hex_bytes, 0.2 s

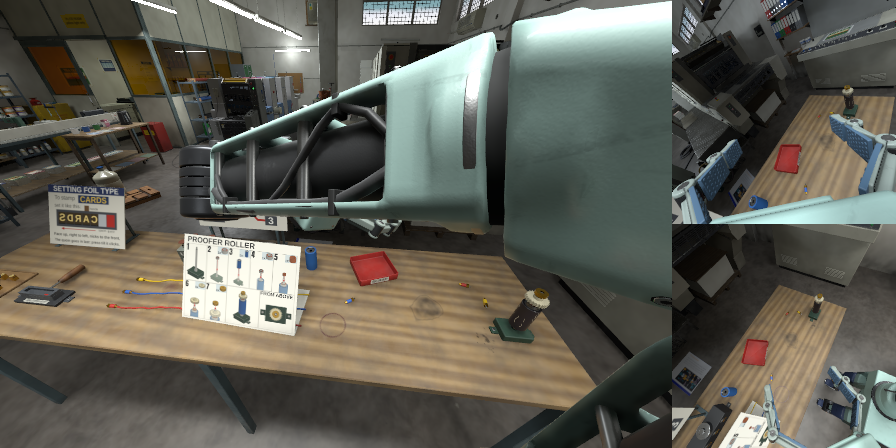R 64 209 391, 67 40 63, 59 23 -77, 138. Base. Camera 730, 0 56 83, 100 0 0

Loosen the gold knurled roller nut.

7E87F488F78779A9C0000800800800
